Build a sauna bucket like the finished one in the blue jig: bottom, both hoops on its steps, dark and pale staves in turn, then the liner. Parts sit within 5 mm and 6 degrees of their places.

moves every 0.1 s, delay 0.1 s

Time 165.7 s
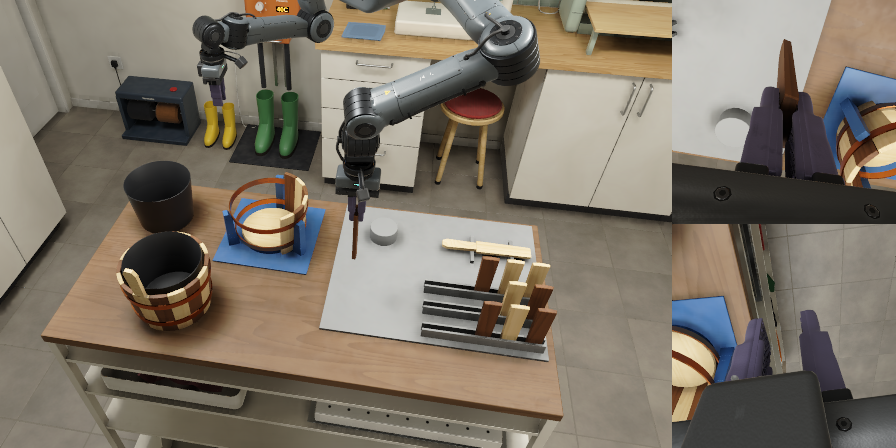C544 R411720612500600500509500600025e481683666 L509717485500600500401500515010e574613482

L471494517500519500500
L471494516500518500500
L471494516500518500500
L471495516500519500500
L471496517500519500500
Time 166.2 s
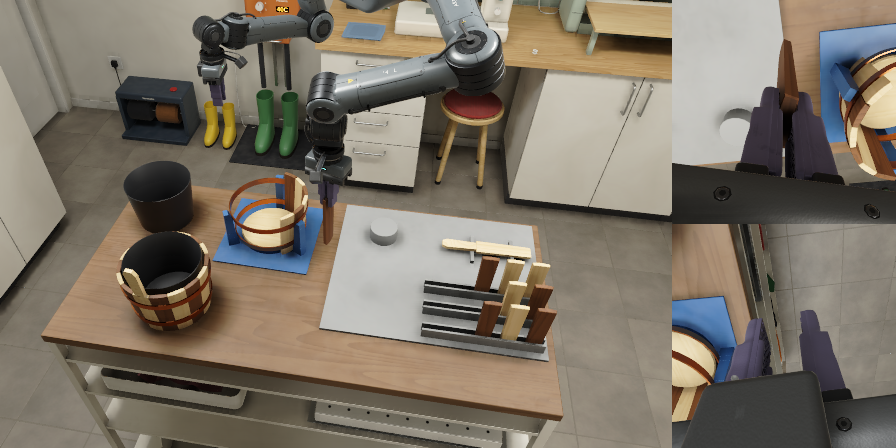C544 R411720612500600500509500600025e482683666 L493714494500600500413500549010e558617479

L471496518500519500500e467498498
L471497517500518500500e462492499
L471497516500518500500e464494501
L471498517500519500500e466497503
L471499517500519500500e464492504
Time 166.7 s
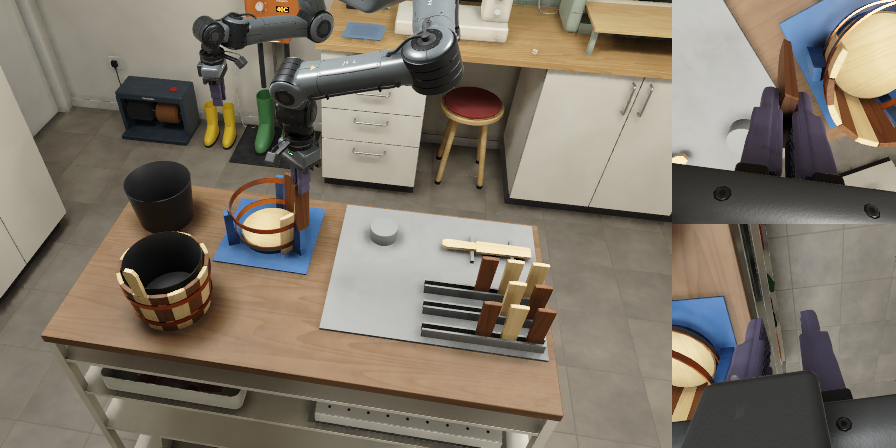C544 R411720612500600500509500600025e481683666 L476712503500600500436500577010e539616478

L470498517500519500500e463491506
L471499517500519500500e466496508
L472500517500518500500e468500510
L475500515500516500500e472500510
L479499511500512501500
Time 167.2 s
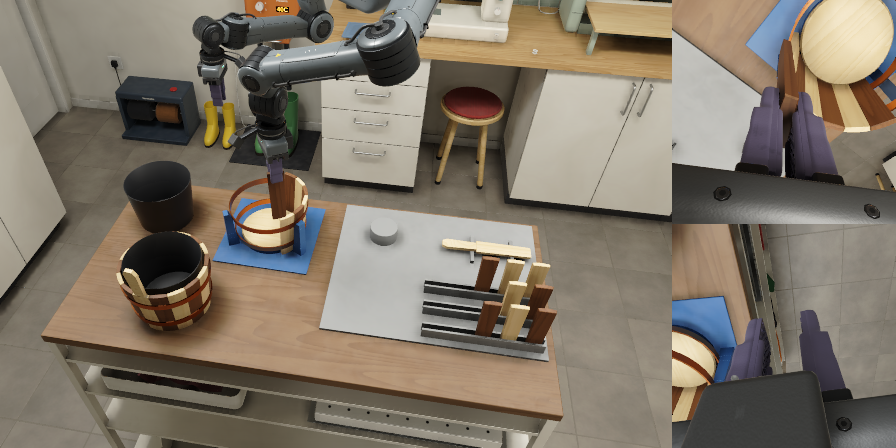C544 R411720612500600500509500600025e481683666 L460712512500600500467500595010e520613482

L489500506500507501500
L497500502
hold
hold
L502516494505500501500
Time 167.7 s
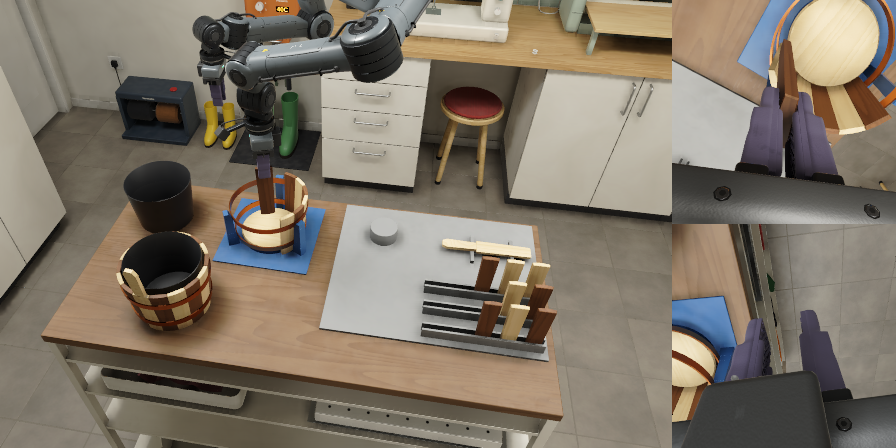C544 R411720612500600500509500600025e482683666 L455711515500600500479500598010e514613484

L503532489510500501500
L504541492507500501500
L502542499
L503543503
L503540502
